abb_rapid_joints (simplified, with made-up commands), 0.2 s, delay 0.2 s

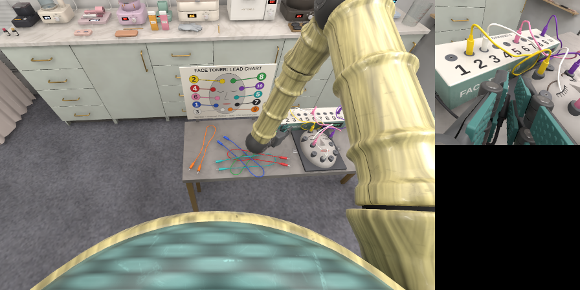R joints 110 3 11 111 -128 -76 -7, 737 -310 99, 60 -70 -39, -75 -66 1, 11. Torso joints 788. Base. Camera 124 0 808, 60 0 -80, 0 -100 0
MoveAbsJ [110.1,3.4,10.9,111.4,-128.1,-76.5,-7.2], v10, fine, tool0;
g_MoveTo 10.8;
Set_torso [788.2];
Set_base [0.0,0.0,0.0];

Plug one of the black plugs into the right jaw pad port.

MoveAbsJ [101.9,0.7,8.2,108.3,-135.4,-80.8,-1.8], v200, fine, tool0;
g_MoveTo 5.8;
Set_torso [789.9];
